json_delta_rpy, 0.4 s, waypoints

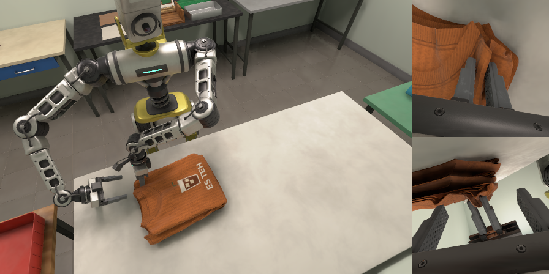R 350 -245 70, -14 92 -38, -99 -16 0, 90. L 349 -159 72, 21 -17 -96, -97 -19 -17, 14. Base. Camera 862 19 912, -61 14 -78, 27 96 -4

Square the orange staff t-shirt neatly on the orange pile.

{"left": {"position": {"x": -1.5, "y": -0.4, "z": 5.7}}, "base": {"forward": -0.2, "left": 0.0, "turn_left": 0.0}}
